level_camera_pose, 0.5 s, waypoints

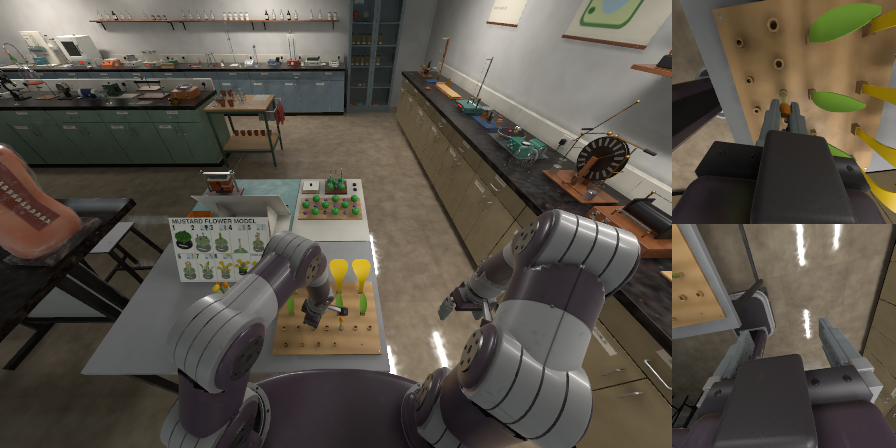R 373 672 292, 0 100 0, 100 0 0, 94. L -85 815 333, -19 98 6, 31 0 95, 15. Base. Camera 900, 0 70 71, 100 0 0
R593668323500600500600500500094 L479704333481598506531500595015 B500500500

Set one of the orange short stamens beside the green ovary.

L477690334481598505529500596005
